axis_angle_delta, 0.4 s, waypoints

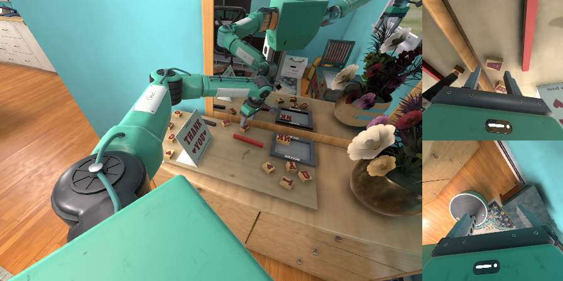R 374 -439 347, 0 0 -100, 1 -100 0, 110. L 690 485 78, 5 21 -98, -100 0 -5, 54. Base. Head 50 44. Camera 119 76 613, 45 55 -70, 77 -64 0

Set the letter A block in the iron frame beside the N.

right position: 0.0 0.0 0.0; rotation: 0.02 -0.58 -0.81 0.1
left position: -0.1 -0.1 -2.8; rotation: -0.04 -0.37 0.93 0.1
base: 0.0 0.0 0.0
